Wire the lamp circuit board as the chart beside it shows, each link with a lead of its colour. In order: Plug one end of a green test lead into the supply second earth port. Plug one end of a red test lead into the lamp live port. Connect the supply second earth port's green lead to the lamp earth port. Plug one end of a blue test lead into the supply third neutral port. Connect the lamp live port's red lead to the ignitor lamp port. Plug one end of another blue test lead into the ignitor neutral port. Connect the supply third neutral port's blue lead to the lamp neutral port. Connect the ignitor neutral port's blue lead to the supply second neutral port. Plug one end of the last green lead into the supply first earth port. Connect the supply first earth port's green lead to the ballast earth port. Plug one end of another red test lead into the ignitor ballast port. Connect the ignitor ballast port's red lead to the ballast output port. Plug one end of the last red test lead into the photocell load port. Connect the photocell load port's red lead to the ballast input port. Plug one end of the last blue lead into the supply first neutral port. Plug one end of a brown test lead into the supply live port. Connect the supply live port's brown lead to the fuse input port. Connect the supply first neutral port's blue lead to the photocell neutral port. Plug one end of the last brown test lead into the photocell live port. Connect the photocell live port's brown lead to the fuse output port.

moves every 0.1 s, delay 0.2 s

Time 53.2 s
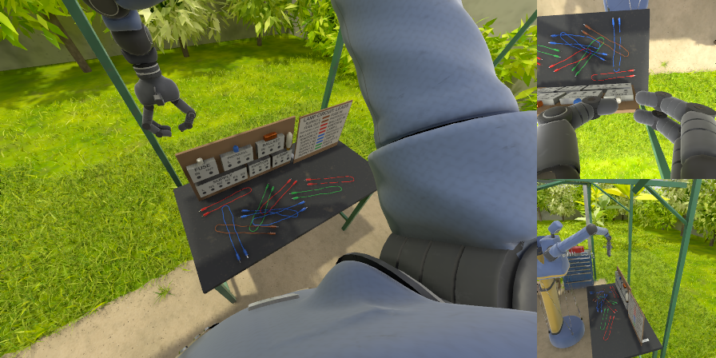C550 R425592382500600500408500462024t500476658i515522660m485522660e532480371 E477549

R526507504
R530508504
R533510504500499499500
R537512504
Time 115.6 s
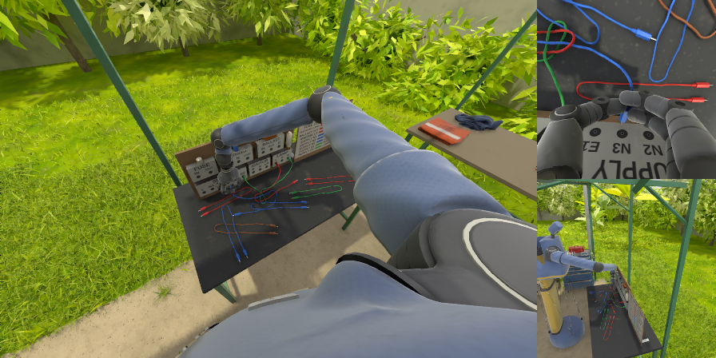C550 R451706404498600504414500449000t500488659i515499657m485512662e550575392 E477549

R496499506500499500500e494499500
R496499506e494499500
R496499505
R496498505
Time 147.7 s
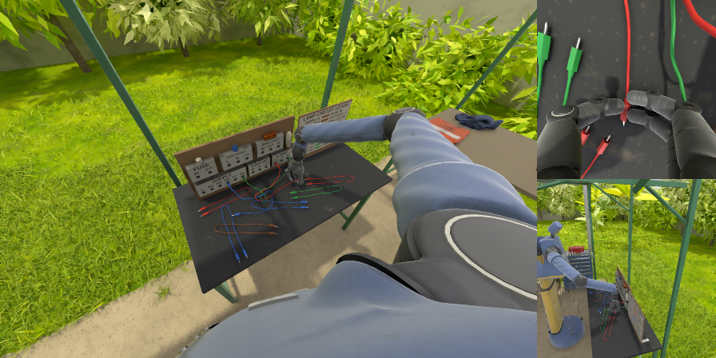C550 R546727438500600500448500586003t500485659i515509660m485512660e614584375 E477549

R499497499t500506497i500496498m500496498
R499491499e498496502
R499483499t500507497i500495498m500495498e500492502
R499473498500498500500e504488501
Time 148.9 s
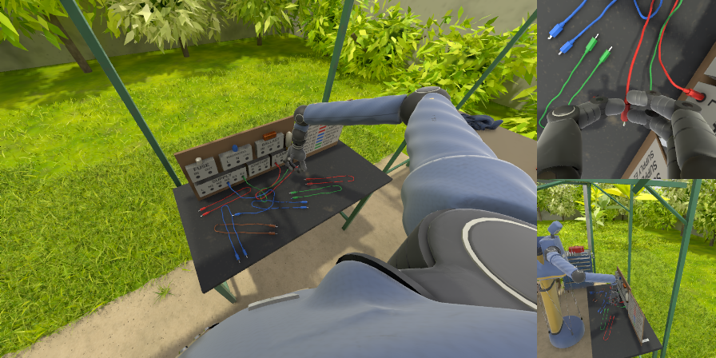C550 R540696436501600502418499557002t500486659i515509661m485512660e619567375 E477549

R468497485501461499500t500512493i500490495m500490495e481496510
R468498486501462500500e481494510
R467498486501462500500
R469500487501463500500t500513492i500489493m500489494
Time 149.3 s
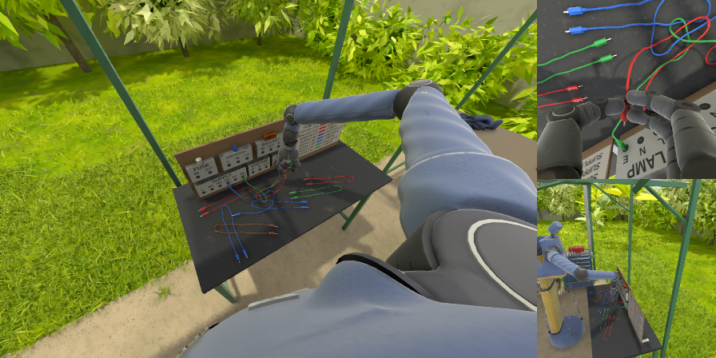C550 R528694431500600503400500504002t500486659i515509661m485512661e612564379 E477549

R470501491501467500500
R473505498501474501500t500514491i500488493m500488493
R477509504501481501500
R482514511500489500500e476506508
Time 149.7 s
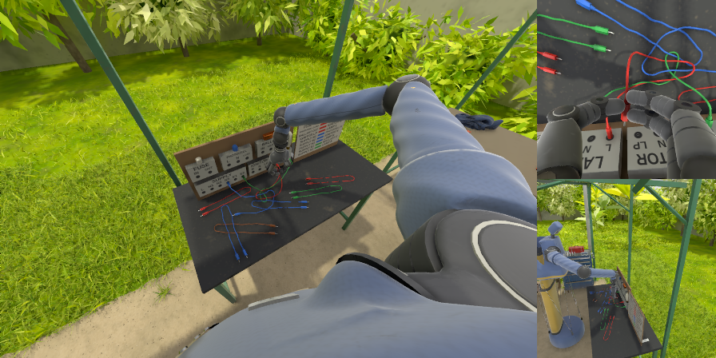C550 R515696428498600504409500458002t500486659i515509661m485512661e604563383 E477549

R485516517t500515490i500487492m500487493
R488516517
R491515514501500500500t500516489m500486492
R495508509
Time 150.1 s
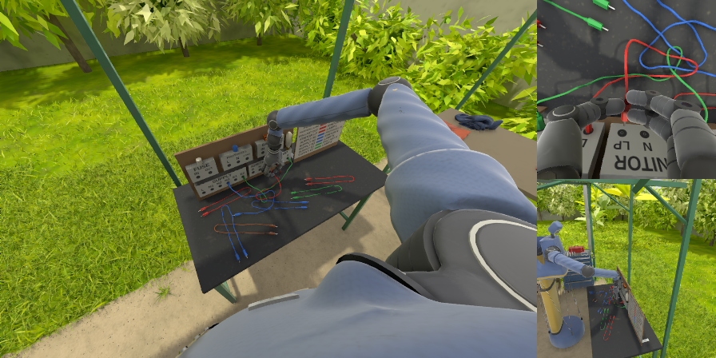C550 R509703434498600503414500449002t500486659i515509661m485512661e595567386 E477549

R497503504t500517489i500486491m500485492
R498500500
Rt500518488i500485490m500484491
hold
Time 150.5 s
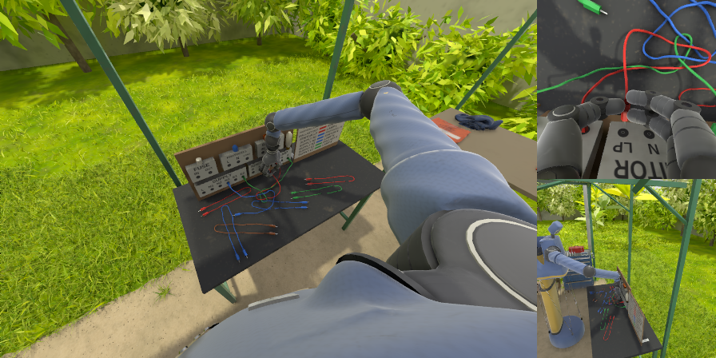C550 R508706437498600504414500449001t500486659i515509661m485512661e592569386 E477549

Rt500519487i500484490
hold
Rt500520486i500483489m500483490
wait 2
R498498502t500521485i500482488m500482489
R497499505500501500500
R497499506
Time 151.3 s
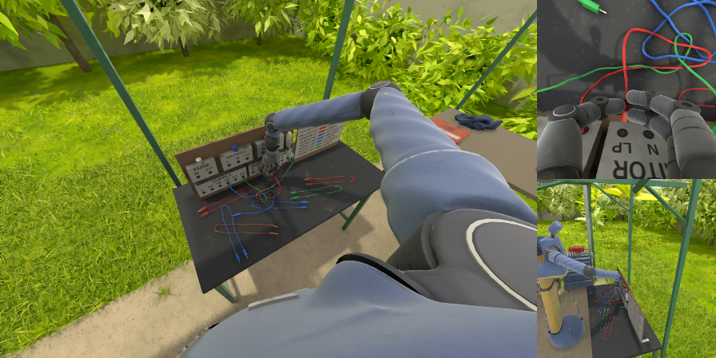C550 R508706437498600504414500449001t500487659i515509661m485512661e592569386 E477549

R497499505500501500500t500522484i500481488m500481488
R497498505
R496498504
R496497504
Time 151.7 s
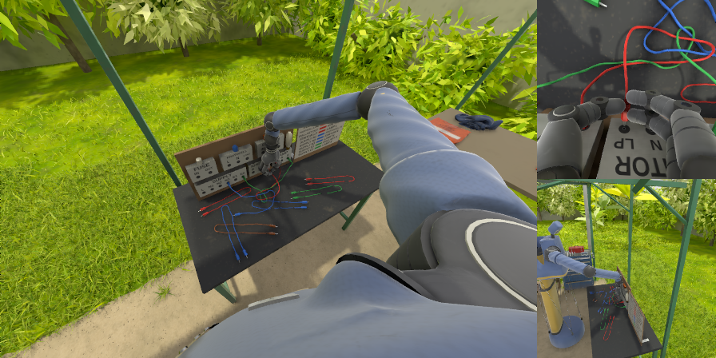C550 R506707440498600504413500450001t500487659i515509661m485512661e589570387 E477549

R496497503
R497497503
hold
hold
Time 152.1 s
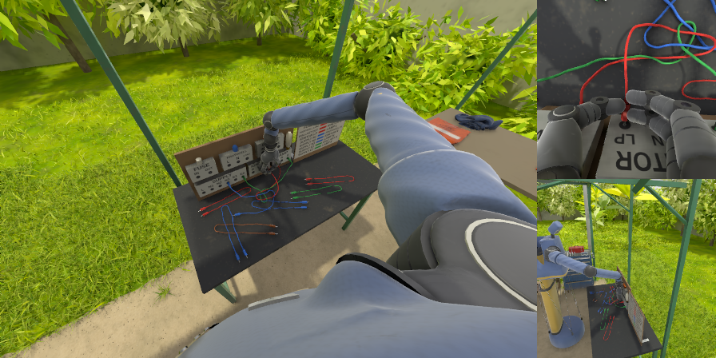C550 R505707442498600503413500450001t500487659i515508661m485512661e588570387 E477549

R497496503
R495495506
R494495508
R494496508
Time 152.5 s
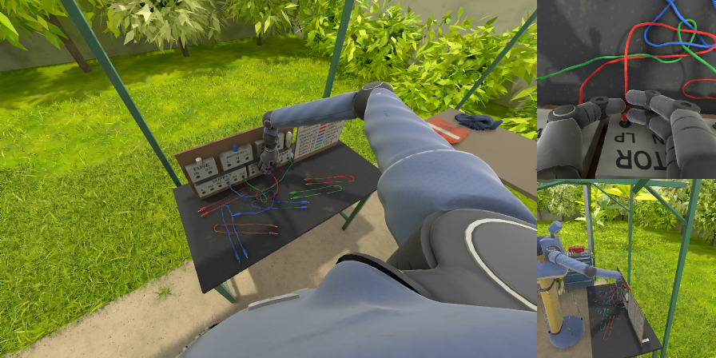C550 R505707443498600503413500450001t500487659i515508661m485512661e586570388 E477549

R494496507
hold
R498497501
R499498499
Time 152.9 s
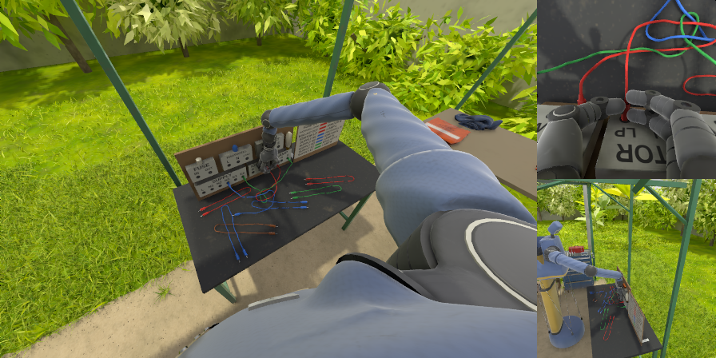C550 R504707445498600503413500450001t500487659i515508661m485512661e585570388 E477549

hold
hold
R499498499m500481488
Rt500515489i500489492m500487492
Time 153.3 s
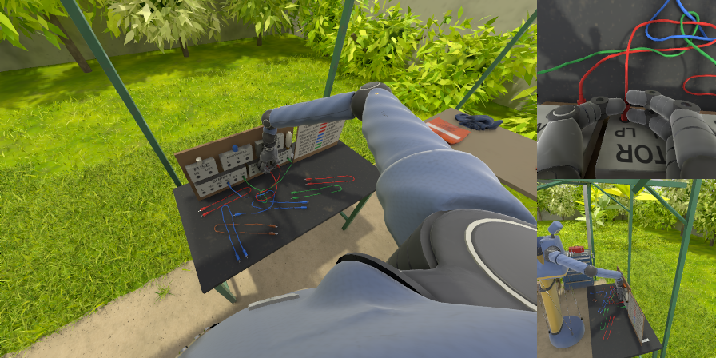C550 R504707444498600504413500450001t500487659i515508661m485512661e586570388 E477549

R500498498t500501496i500503497m500500497
Rt500491500i500513499m500510499
Rt500488501i500515500m500511499
Rt500488501m500511500
Rt500495500i500505501m500505501
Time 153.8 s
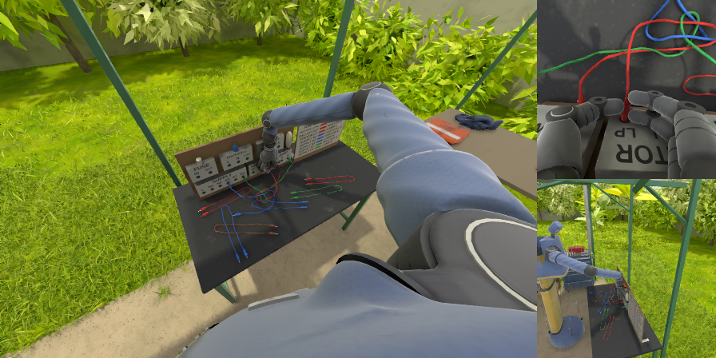C550 R504707444498600504413500450015t500480659i515518660m485518660e586570388 E477549

Rt500500499i500501500m500501500
hold
Rm500499500
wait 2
R501492496e503496499
R504485492e509492498
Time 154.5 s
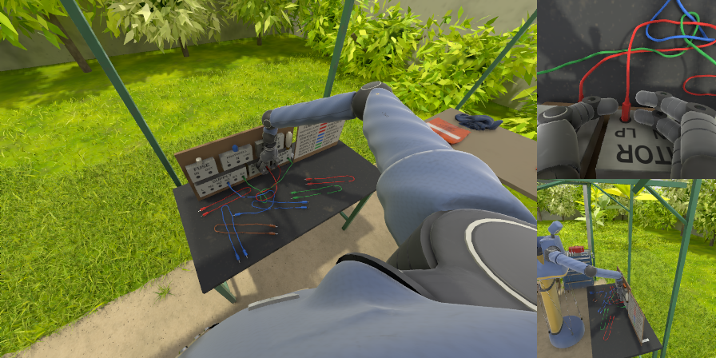C550 R504706444498600504413500450024t500476658i515523660m485523660e586570388 E477549

R509479483e518489496
R514477474500501500500e525489494
R519479467500505500500e532490491
R523484463499510500500
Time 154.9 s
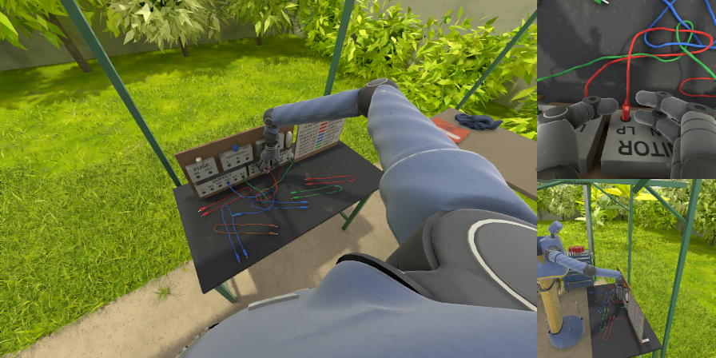C550 R507701439498600504413500450024t500476658i515523660m485522660e594565386 E477549

R528490465499521500500
R530495470498531500500
R530502474498537500500e528507487
R528507477498539500500
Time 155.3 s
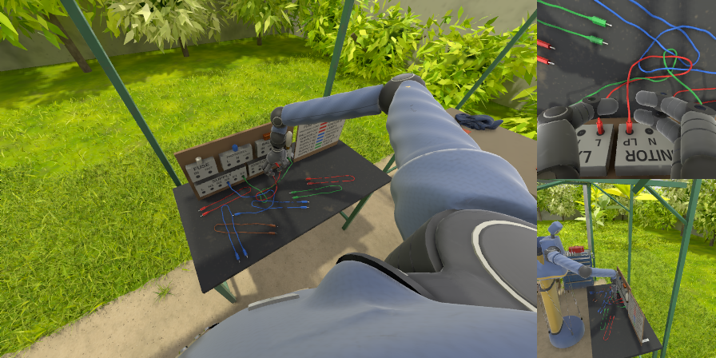C550 R517695426498600505404500470024t500476658i515523660m485522660e609564380 E477549

R528513477498540500500
R527517478498540500500
R528518478499540500500e522514486
R528519478499540500500e523512485
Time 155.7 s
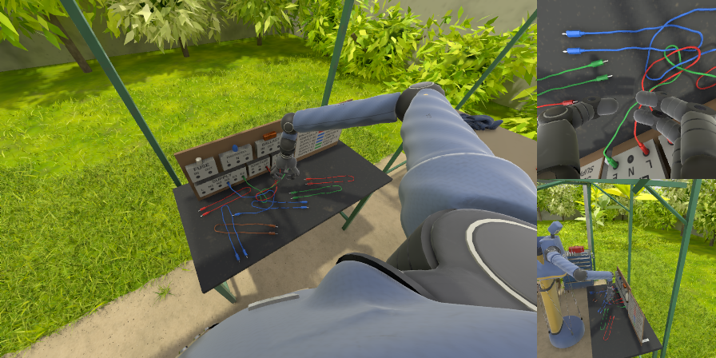C550 R529699416500600503403500526024t500476658i515523660m485522660e620569374 E477549

R528519478499539501500e523512484
R529519478499540501500e525512482
R527518478499538501500e524511482
R525517480499536501500e522510483
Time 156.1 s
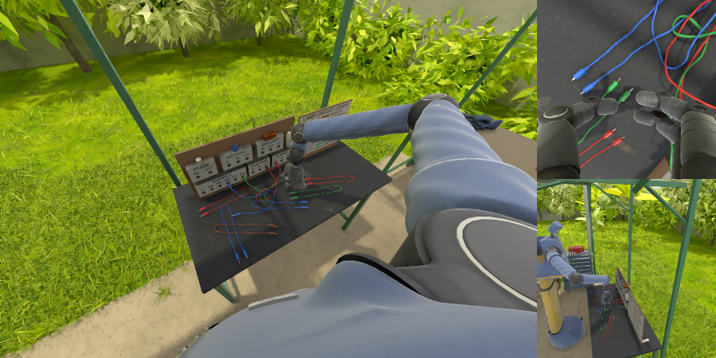C550 R541708407501600501433500574024t500476658i515523660m485522660e629574368 E477549

R522516482500532501500e519510484
R519512485500527501500e518507485
R514509488500520500500e513505489
R511506491500516500500e509504492
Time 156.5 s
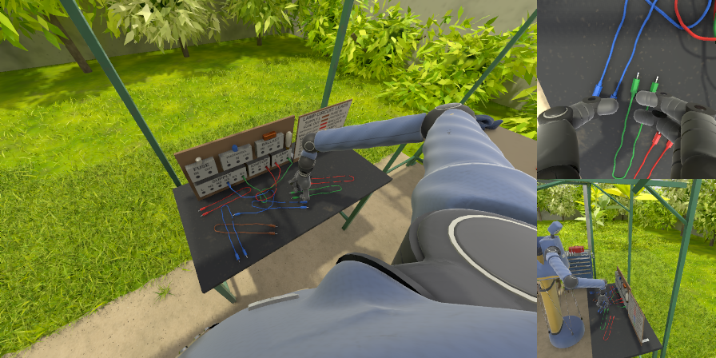C550 R551715400500600500477500597024t500476658i515523660m485522660e637577361 E477549

R506503493500510500500e506502495
R504501496500505500500
R501500498500502500500
hold
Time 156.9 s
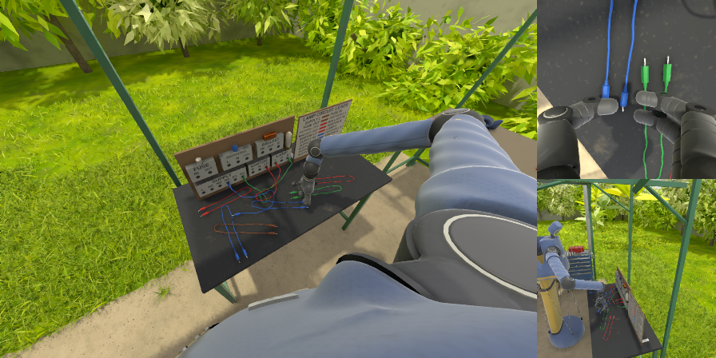C550 R555718397500600500497500600024t500476658i515523660m485522660e640578359 E477549

hold
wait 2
R503503498500501500500
R508507498500502500500
R513512497500503500500
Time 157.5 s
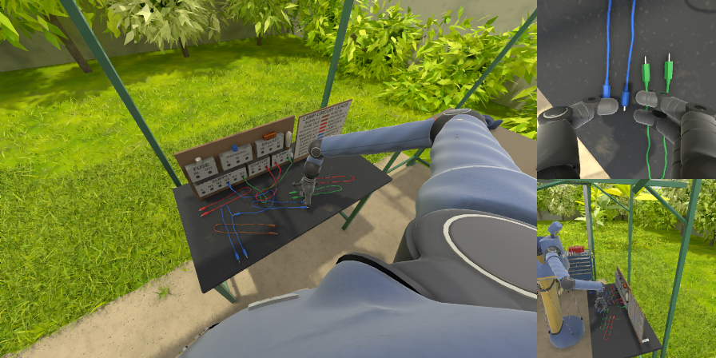C550 R555718397500600500498500600024t500476658i515523660m485522660e640578359 E477549

R513513497500503500500
R509514498
R502513499
R495509499
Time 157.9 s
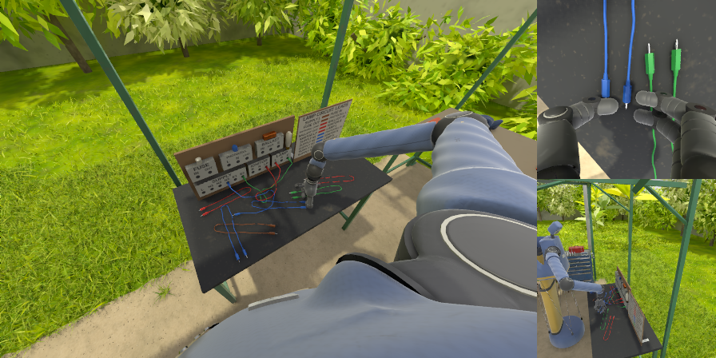C550 R560724396500600500502500600024t500476658i515523660m485522660e642580357 E477549

R489503499
R484500499
R484500498e489502508
R488500499t500499501
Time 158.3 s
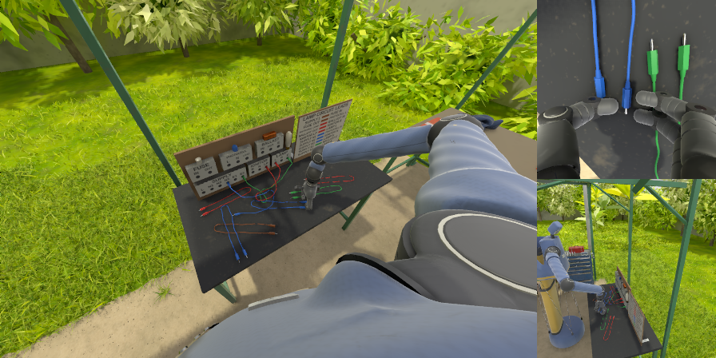C550 R558727396500600500502500600024t500476658i515523660m485522660e639582359 E477549

R492501501
hold
hold
hold
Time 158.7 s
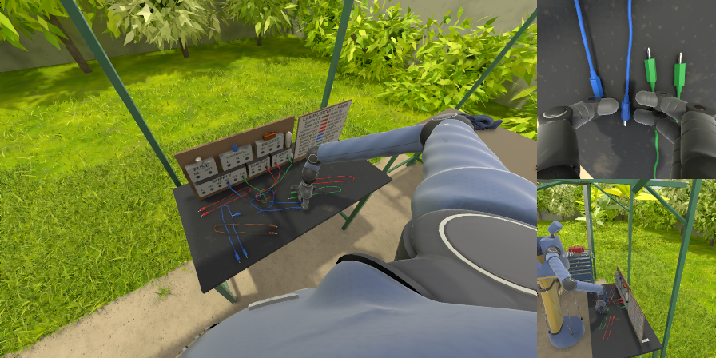C550 R554728397500600500502500600024t500476658i515522660m485522660e636583361 E477549

R500498499t500505500i500495500m500496500
R500496499
R500496499m500495500
Rt500503500i500495500m500495500
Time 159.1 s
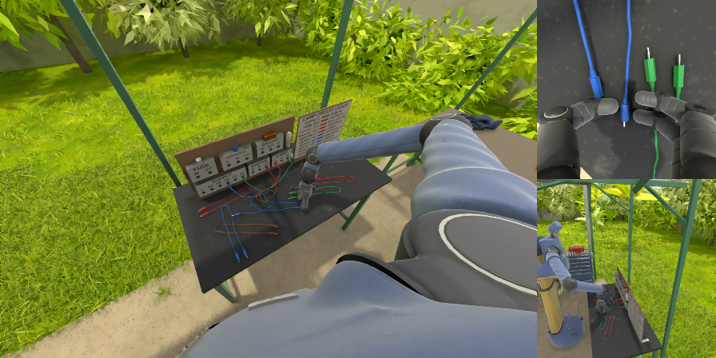C550 R554728397500600500502500600018t500479659i515519660m485520660e636582361 E477549

Rt500503500i500495500m500495500
R499498498t500503500m500495500
Rt500504500i500495500m500495500
Rt500504500i500495500m500495500
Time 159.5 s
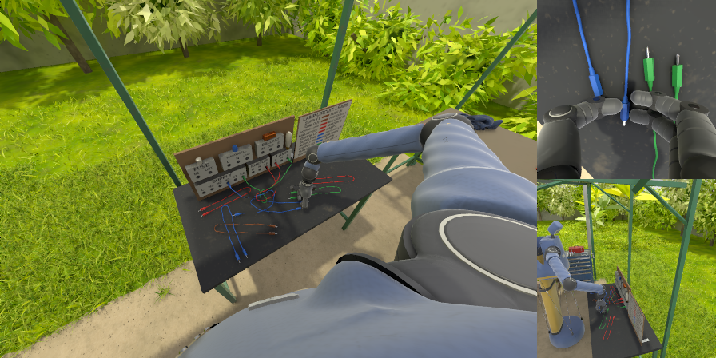C550 R554727397500600500502500600009t500483659i515514660m485514660e637582361 E477549

Rt500504500i500495500m500495500
Rt500499500i500495500m500501500
R500498499t500503497i500498498m500497498
R500492499t500505497i500497498m500496498
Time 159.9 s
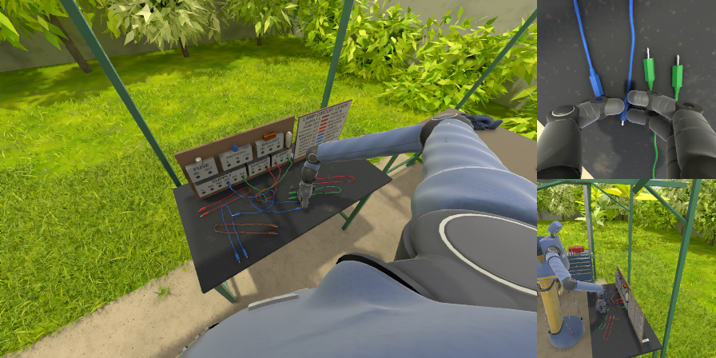C550 R554727397500600500502500600003t500485659i515510660m485511661e637582361 E477549

R500483499m500495498
R499476499500497500500
R498474499500494500500t500506497i500497498m500494497
R494477501500489500500i500496498
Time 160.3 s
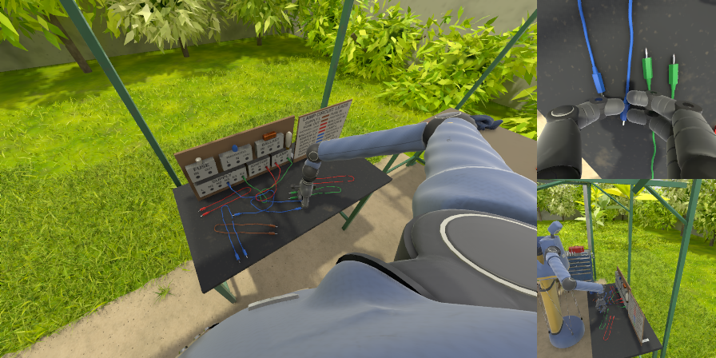C550 R554722396500600500500500600003t500485659i515510660m485511660e638580360 E477549

R489481503499483499500
R481483507499474499500t500507496m500493496e482493515
R472482512499467499500
R467481514499463498500t500508496i500495497m500492496
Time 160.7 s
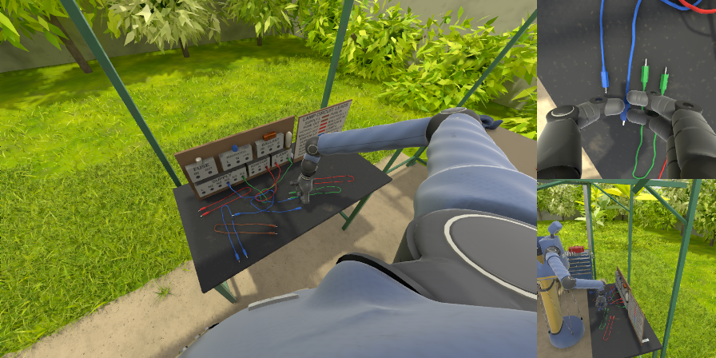C550 R549714399500600499476501597003t500485659i515509660m485511660e636577363 E477549

R464481514499460498500
R463481514500459498500t500509495i500494497m500491496e464491524
R464481514500459497500
R463480515501459497500
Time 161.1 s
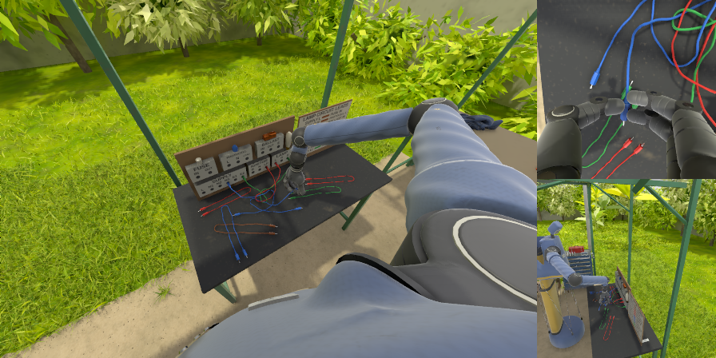C550 R536707405503600499428503569002t500486659i515510660m485511661e623573372 E477549

R463481514501459498500t500510494i500493496m500490495
R464482514501459498500e466489517
R464482514501459498500t500511493i500492495m500489494e464485517
R463484514501460498500
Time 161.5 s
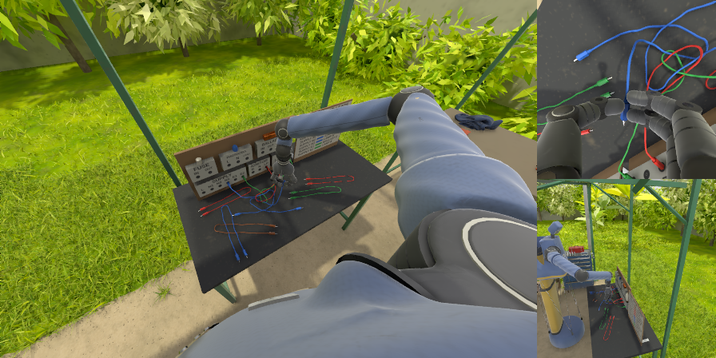C550 R521699412506600502402505517002t500486659i515509660m485511661e609569380 E477549

R465489513502461498500
R468496515502467499500
R471504517502473499500t500513492i500491494m500488493
R476513521501484500500
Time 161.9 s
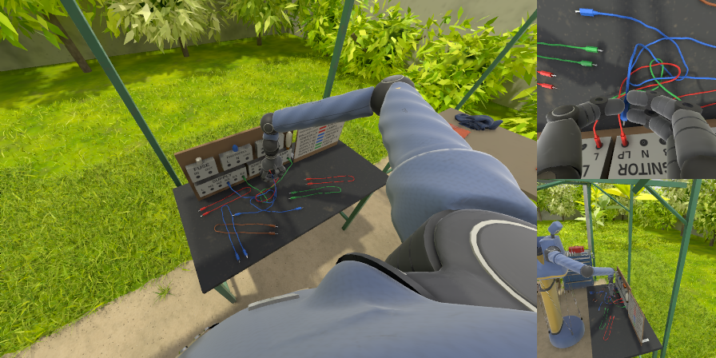C550 R507695418506600507407508463002t500486659i515509660m485511661e595564386 E477549

R481519524501493500500e473511506
R486520522501498500500t500514491i500489494m500487493e475511505
R489516516
R493511509t500515490i500488493m500486492
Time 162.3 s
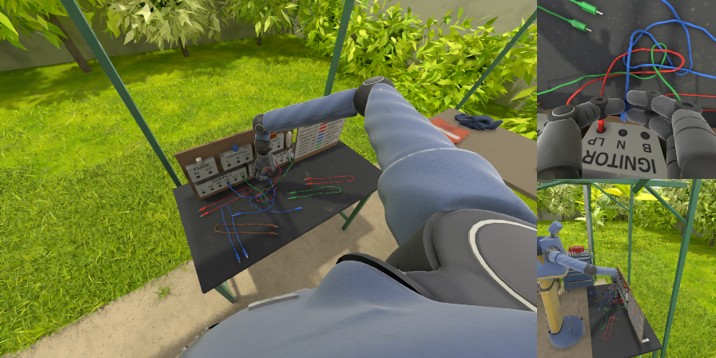C550 R499703428506600508414509449002t500486659i515509660m485511661e584568389 E477549

R497505505
Rt500516489i500487492m500485491
hold
Rt500517489m500484491
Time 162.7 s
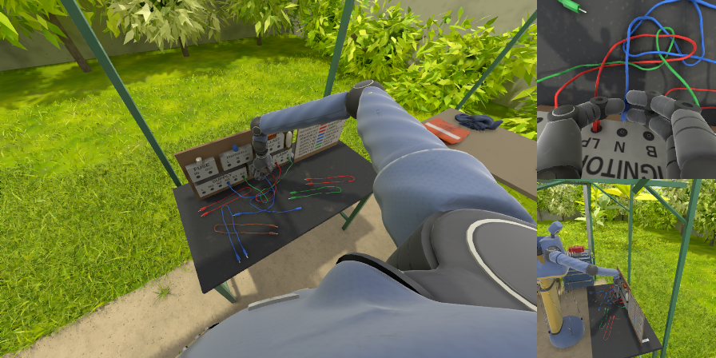C550 R497706431505599509414509449002t500486659i515509660m485511661e581570389 E477549

hold
Rt500518488i500486491
hold
R499498499t500519487i500485490m500483490
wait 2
Rt500520486i500484490m500481489
hold
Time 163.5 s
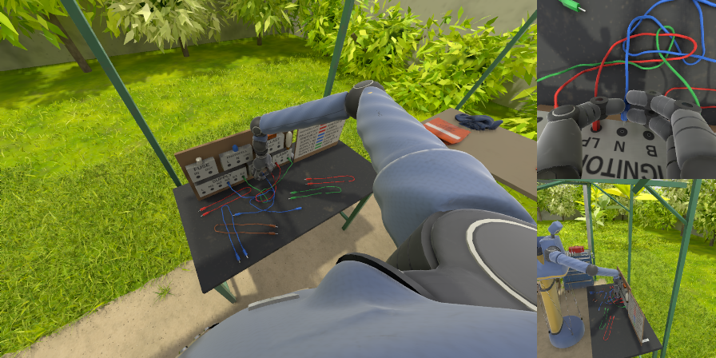C550 R497706432505599509414509450001t500486659i515509661m485511661e581570389 E477549

hold
Rt500522485i500483489m500480488
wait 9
R498499501
R497499504
R497499506
R497499506500501500500
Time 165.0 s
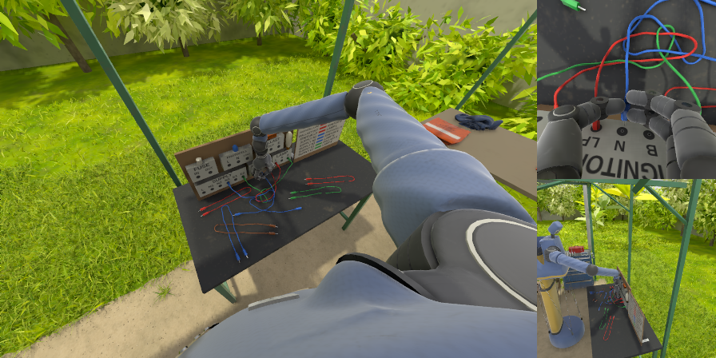C550 R496706433505599509414509450001t500487659i515509661m485511661e580570389 E477549

R497498505
R496498504500500500500
R497497504
R497497504
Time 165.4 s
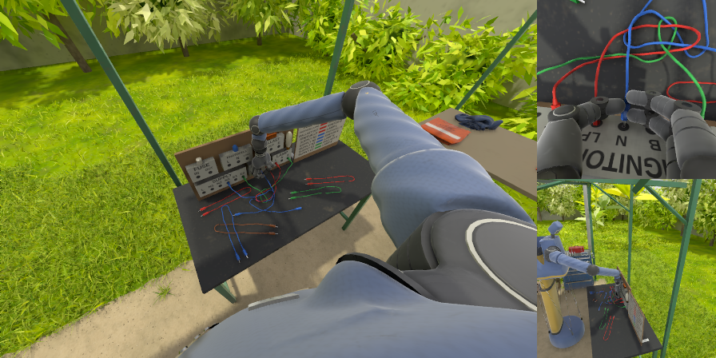C550 R495707435505600508414509450001t500487659i515509661m485511661e578570389 E477549

hold
hold
R498497500
hold
R498496501
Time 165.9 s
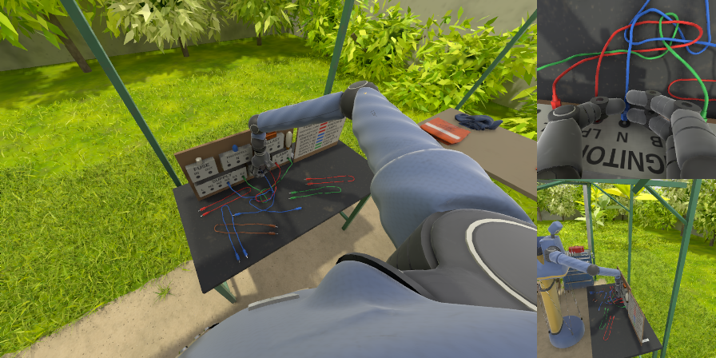C550 R495707436505600508414509450001t500487660i515509661m485511661e577570390 E477549

R496495503
R495495506
R494495507t500522483i500482488m500479487
R493495508
hold
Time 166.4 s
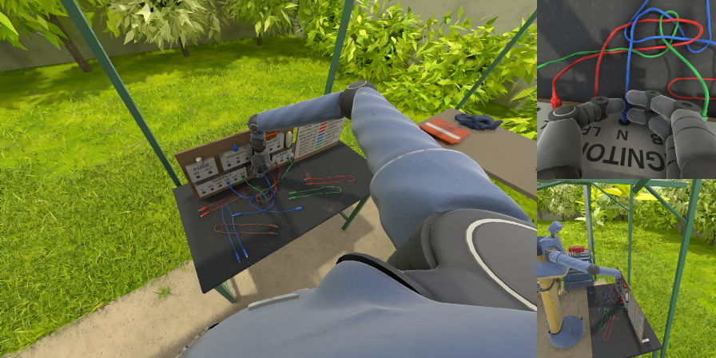C550 R494706438506600508414509450001t500487660i515509661m485512662e576570390 E477549

hold
R497497501
R499498499
hold
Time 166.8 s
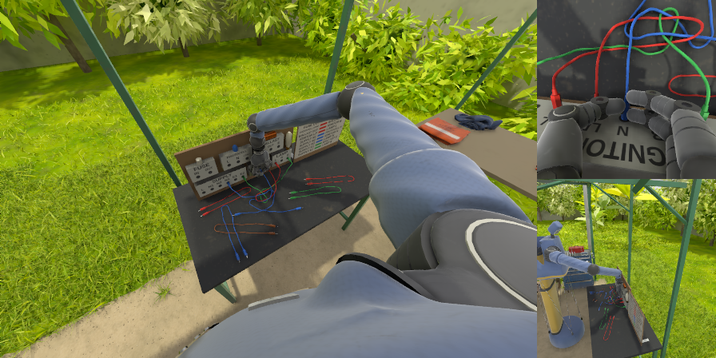C550 R493706439506600508414509450001t500487660i515509661m485511662e575571391 E477549

hold
Rt500522484
R499498498t500515489i500489492m500486491
Rt500501496i500503497m500500496
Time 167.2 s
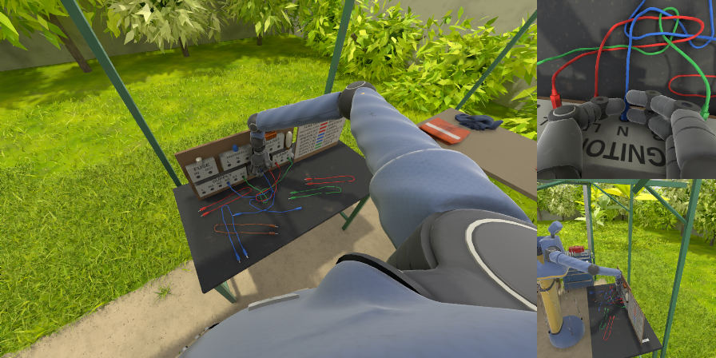C550 R494706438505600508414509450001t500487660i515509661m485511662e575570390 E477549

Rt500491500i500512499m500510498
Rt500488501i500514500m500512499
Rt500488502i500512501m500511500
Rt500495500i500505501m500505501
Rt500500499m500501500
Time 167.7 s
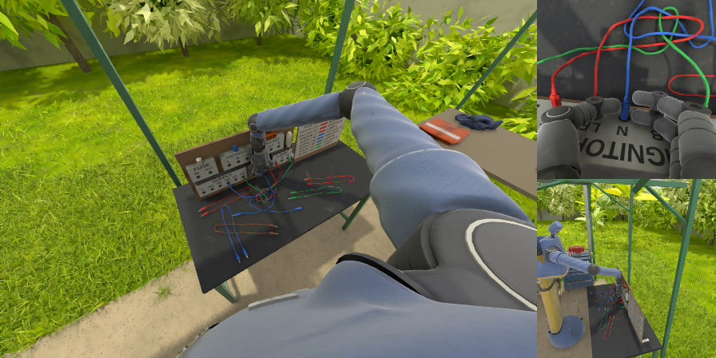C550 R494706438505600509414509450023t500476660i515521660m485522660e576570390 E477549

hold
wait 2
R502492495
R504485491
R509479482e517489498
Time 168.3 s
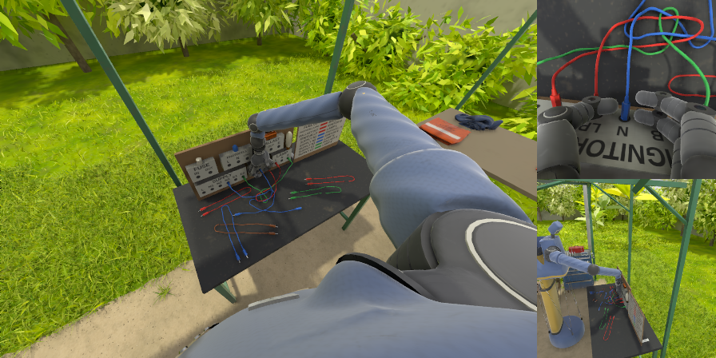C550 R494705438505600508414509450024t500476659i515523660m485523660e577570390 E477549

R513478473e522486497
R513481467499498500500
R507485463499494500500
R492490458498486500500
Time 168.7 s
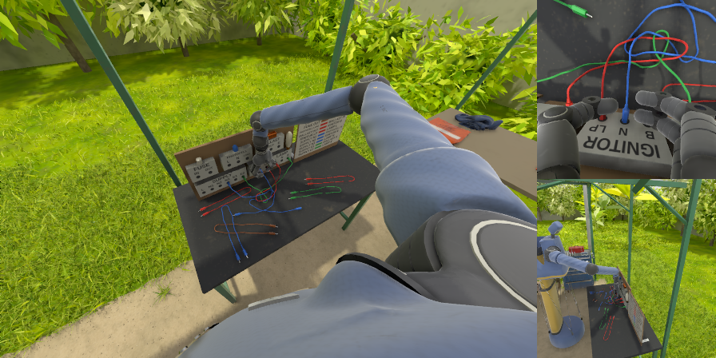C550 R499698428505599509414509449024t500476659i515523660m485523660e586564389 E477549

R478494455498479500500
R464498452497473500500e480498505
R457499451497469500500
R455500451497468500500
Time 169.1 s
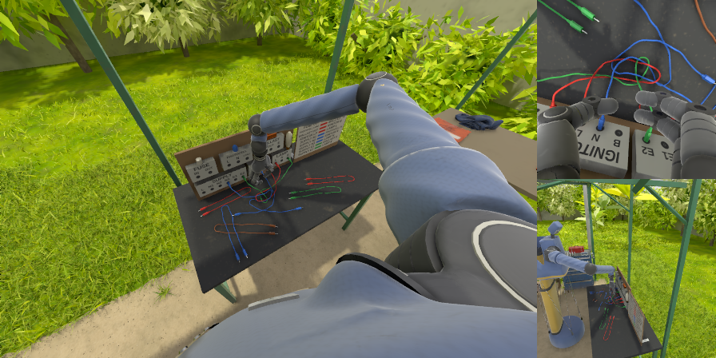C550 R491695411502600508431507427024t500476659i515523660m485523660e584563389 E477549

R456500451497468500500
R460501455497471500500e464501505
R463502460498474500500
R468503466498477500500
